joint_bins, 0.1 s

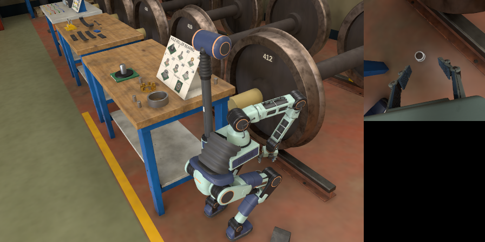R joints 19 78 13 120 -25 -28 129, 384 81 242, 24 35 -91, 84 -54 1, 86. Torso joints 15. Base. Camera -935 -1039 1730, 42 72 -55, 83 -55 -9

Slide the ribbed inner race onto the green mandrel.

127 132 128 125 127 128 127 159 128 128 128 128
